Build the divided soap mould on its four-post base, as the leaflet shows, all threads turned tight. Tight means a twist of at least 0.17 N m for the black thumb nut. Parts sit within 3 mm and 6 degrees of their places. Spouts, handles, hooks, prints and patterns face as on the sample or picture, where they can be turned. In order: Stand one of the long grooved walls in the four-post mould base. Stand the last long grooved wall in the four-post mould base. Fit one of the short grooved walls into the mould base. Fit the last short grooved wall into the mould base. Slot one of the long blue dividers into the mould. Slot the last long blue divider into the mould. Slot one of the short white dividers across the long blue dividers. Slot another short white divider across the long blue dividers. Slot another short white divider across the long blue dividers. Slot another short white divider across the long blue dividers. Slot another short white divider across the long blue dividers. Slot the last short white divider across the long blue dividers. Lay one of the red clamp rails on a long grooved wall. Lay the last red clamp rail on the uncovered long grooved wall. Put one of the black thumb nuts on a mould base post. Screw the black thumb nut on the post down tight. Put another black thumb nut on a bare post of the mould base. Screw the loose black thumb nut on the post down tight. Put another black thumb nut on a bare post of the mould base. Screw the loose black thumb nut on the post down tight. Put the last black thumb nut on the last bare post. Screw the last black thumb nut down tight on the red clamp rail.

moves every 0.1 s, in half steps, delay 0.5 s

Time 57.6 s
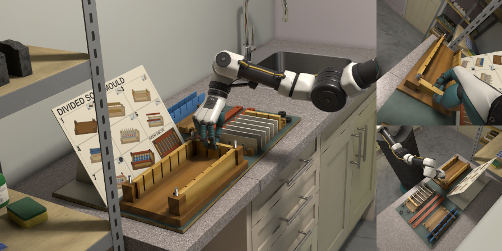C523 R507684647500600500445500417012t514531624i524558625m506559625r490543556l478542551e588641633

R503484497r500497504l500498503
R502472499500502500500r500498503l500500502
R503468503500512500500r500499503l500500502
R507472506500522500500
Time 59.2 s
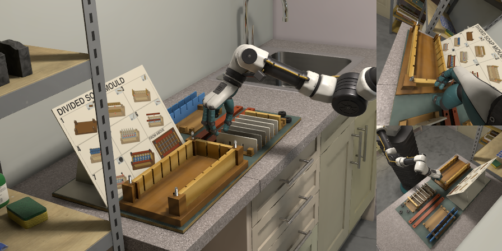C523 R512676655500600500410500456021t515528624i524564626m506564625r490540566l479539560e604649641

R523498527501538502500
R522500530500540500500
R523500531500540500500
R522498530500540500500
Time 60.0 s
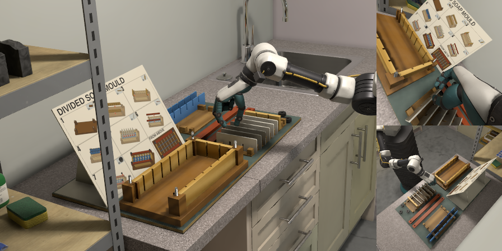C523 R521676668500600500401500511021t515528624i524564626m506564625r490540566l479539560e618652648

R522500530500540500500
R524502529500540500500
R525500531500540500500
R525500531499540498500
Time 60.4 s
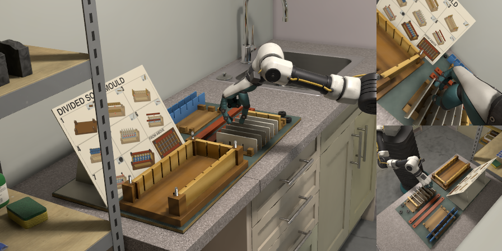C523 R525677674499600500408499538021t515528624i524564626m506564625r490540566l479539560e623652649

R523500531502540499500
R522500530502540499500
R522500530500540500500
R522500530500540500500
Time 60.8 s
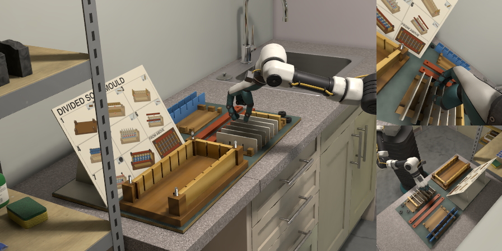C523 R530677681499600500422499562021t515528624i524564626m506564625r490540566l479539560e625653649

R524500529500540500500
R524500529502540499500
R522498530502540499500
R521498528500540500500
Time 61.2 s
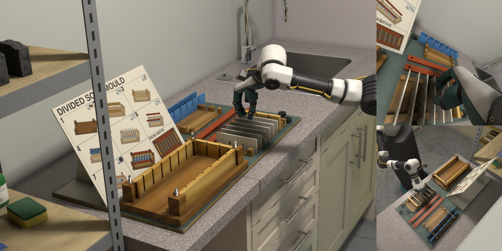C523 R534678688500600500442500582021t515528624i524564626m506564625r490540566l479539560e624653649

R521498528500540500500
R521498528500540500500
R521498528499540498500
R521496528499542498500
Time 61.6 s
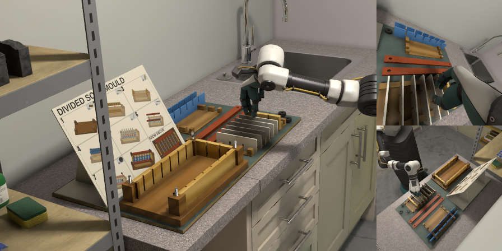C523 R539679694499600501468499595021t515528624i524564626m506564625r490540566l479539560e622653648

R520496526502540499500
R520496524502540499500
R519496522500540500500
R516496521500540500500
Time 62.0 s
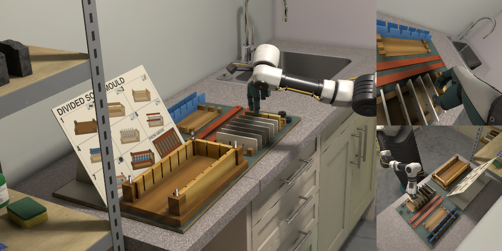C523 R543679700499600500495500600021t515528624i524564626m506564625r490540566l479539560e618652647

R515498519502538499500
R513500514502534499500
R508504507500524500500
R504508500500512500500
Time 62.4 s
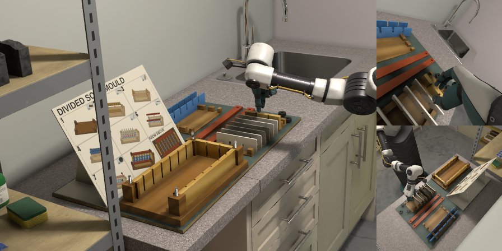C523 R547679706500600500524500597021t515528624i524564626m506564625r490540566l479539560e612650646

R503506497500504500500
hold
hold
R503504501
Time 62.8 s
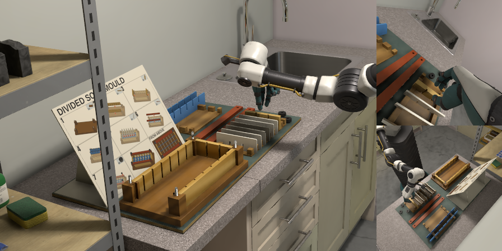C523 R549680710500600500548500588021t515528624i524564626m506564625r490540566l479539560e605647645

R503512503
R505520502
R504522500t500505500i500494500m500495500
R504522498
R501516497t500505500i500494500m500495500
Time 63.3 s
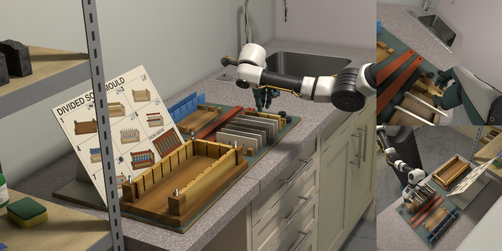C523 R549681710500600500551500586021t515528624i524564626m506564625r490540566l479539560e604646644

Rt500505500i500494500m500495500
Rt500499500i499499500m500495500
Rt500501499i499498499m500499499
Rt501509497i499496498m500498498r500500499l500500499
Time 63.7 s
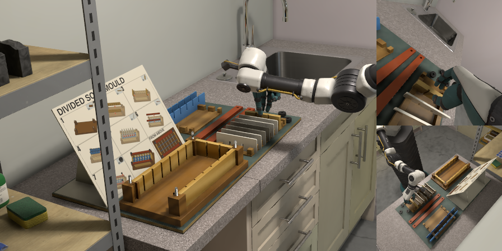C523 R550685711500600500551500586019t515529624i524563626m506564625r490540566l479539560e604647644

Rt502517495i499493497m500496497r500500497l501500497
Rt502520494i498491497m499493497
R503494497t502518494i498491497r500500497l501501497
R503484497r500500497l501500497
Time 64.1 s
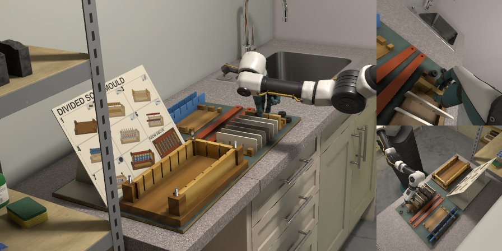C523 R549688711500600500551500586011t515532625i525558626m506558626r490540566l479539560e604647643

R503468497l500500498
R498446495501496502500r500500497l500500498
R492430488501490502500
R478424470500480500500m500492496r500501497l500501498
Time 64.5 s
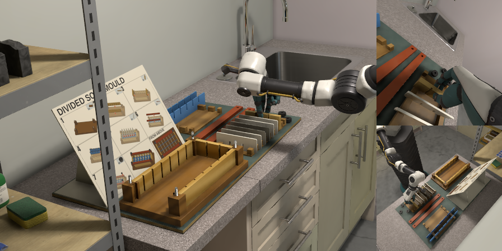C523 R549688711500600500551500586009t515534624i524557625m507558625r490540564l479539557e604647643

R463424451500472500500
R449436431500466500500
R445450422500466500500r499501498l500501498
R443466414499464498500
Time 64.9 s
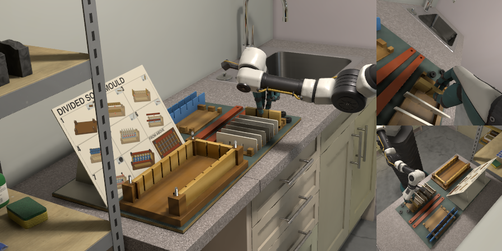C523 R549684711500600500550500586008t515534624i524558626m506558625r490540561l479539555e604647644

R444474411500464500500
R447482408500462500500r500502499
R451488406500464500500
R453492405500464500500
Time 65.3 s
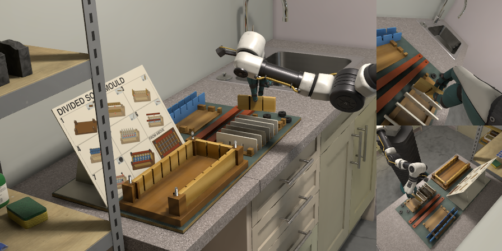C523 R542669702500600500534500594008t515534624i524557626m506558625r490541558l479540553e602647642

R453494405498464501500
R453494405498464501500
R454492402500464500500
R458490407500466500500
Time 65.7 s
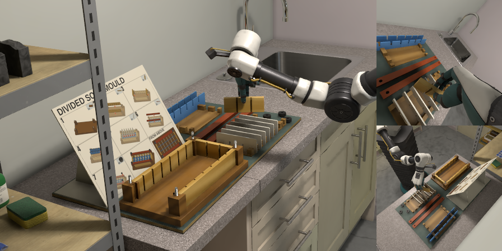C523 R531664685500600500509500600008t515534624i524557626m506558625r490542556l478541551e596650632

R461488414500470500500
R472490434498476501500
R482492455498484501500
R493494479501492502500
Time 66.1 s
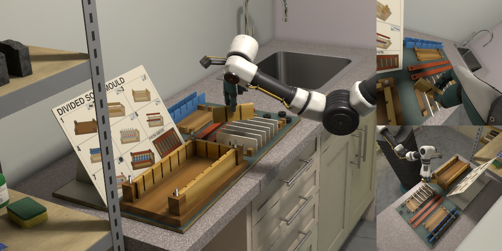C523 R521663666500600500483500599008t515534624i524557626m506558625r490543556l478541551e592654620

R499494494
hold
hold
hold
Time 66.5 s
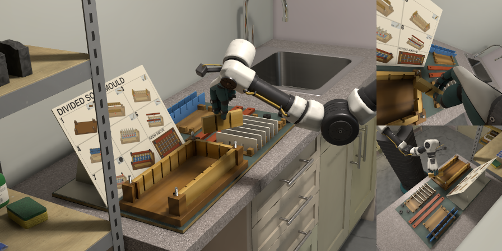C523 R513662649501600500463500593008t515534624i524557626m506558625r490543556l478541551e588655607

Rt501517495l500501500 B500498503
B500491511
B499482522
B499472533
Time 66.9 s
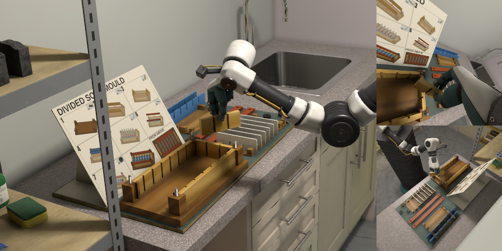C523 R512661646500600500460500592008t515534624i524557626m506558625r490543556l478541551e587655606

B499464542
B500457550
B500453555
B500450559
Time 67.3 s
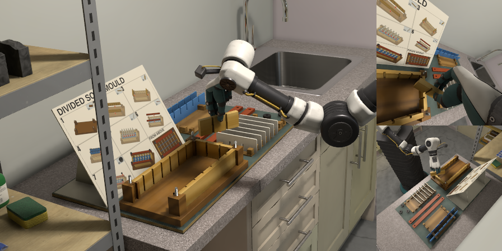C523 R510661645500600500458500591008t514534624i524557626m506558625r490543556l478542551e587655606

B500452558
B500454556
B500458550
B500464543
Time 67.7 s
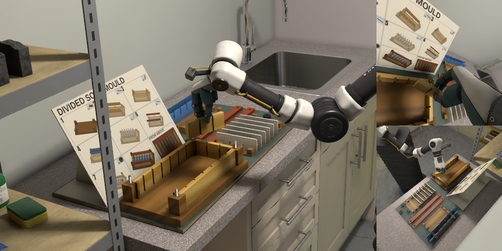C523 R501661644500600500448500586008t514534625i524557626m506558625r490543556l478542551e581655614

B500473533
B499481523
B499491510
hold
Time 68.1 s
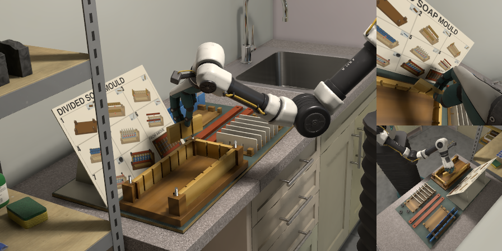C523 R485661638500600500433500574008t514534625i524557626m506558625r490543556l478542551e571655622

hold
hold
hold
hold
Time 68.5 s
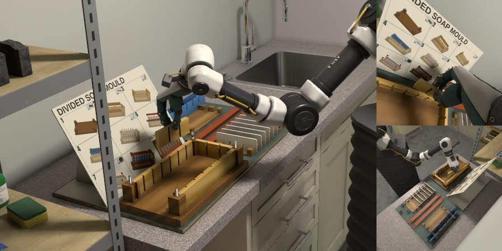C523 R478662635500600500427500568008t514534625i524557626m506558625r490543556l478542551e564655626

hold
hold
hold
hold
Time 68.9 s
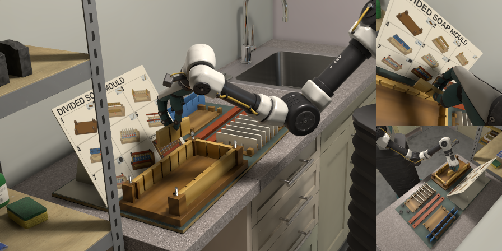C523 R478661633500600500427500568008t514534625i524557626m506558625r490543556l478542551e564655626

hold
R503496497500492500500
R501496493500484500500
R499498487500474500500
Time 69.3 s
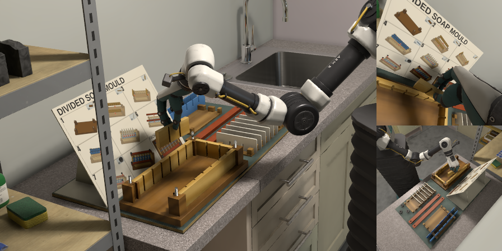C523 R478661634500600500427500568008t514534625i524557626m506558625r490543556l478542551e564655627

R497498479500464500500
R497496473501460502500
R495496469499460503500
R492496464498460501500
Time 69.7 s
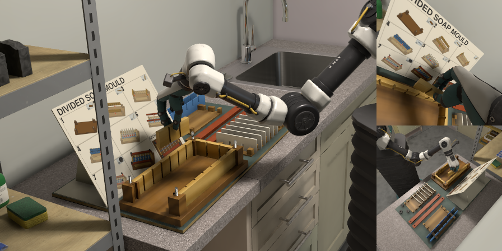C523 R478661634500600500426500567008t514534625i524557626m506558625r490543556l478542551e564655627

R492494462500460500500t502517493m499493497
R491494456500458500500
R489494452499458503500
R490494448498460501500
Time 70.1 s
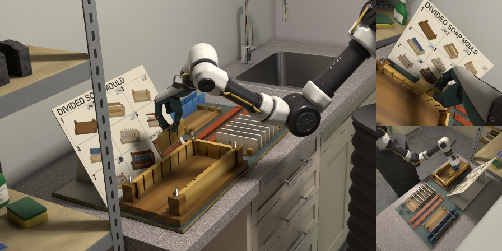C523 R477662630500600500411500546008t514534625i524557626m506558625r490543556l478542551e565656628

R489494446498460501500
R489494446498460501500
R489494446499460503500
R491496445500460500500
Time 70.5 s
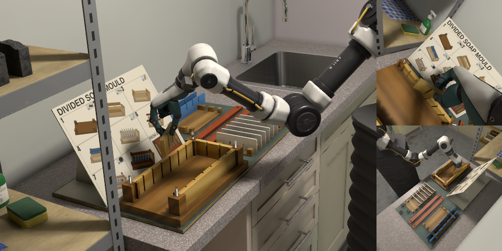C523 R475661623500600500402500522008t514534624i524557626m506558625r490543556l478542551e565656627

R491498445500460500500
R491496445498460501500
R491498445498460501500
R491498447498460501500
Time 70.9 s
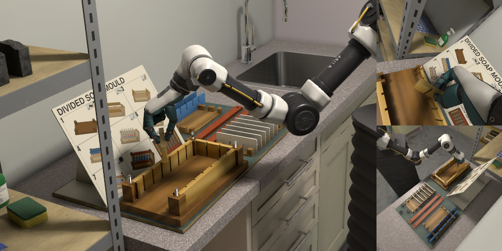C523 R472661611499600499401499490008t514534624i524557626m506558625r490543556l478542551e564654625

R492500449498460501500
R493502450498460501500
R494502452500460500500
R497504455500460500500
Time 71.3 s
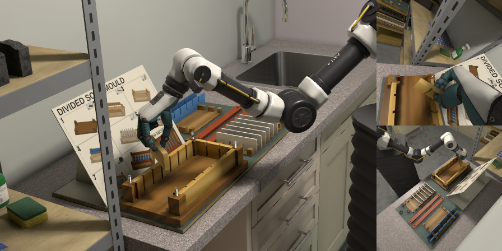C523 R470661601500600499406500466008t514534624i524557626m506558625r490543556l478542551e561650621

R500506461498460501500
R500510471498464501500
R501512482498472501500
R503518492500484500500
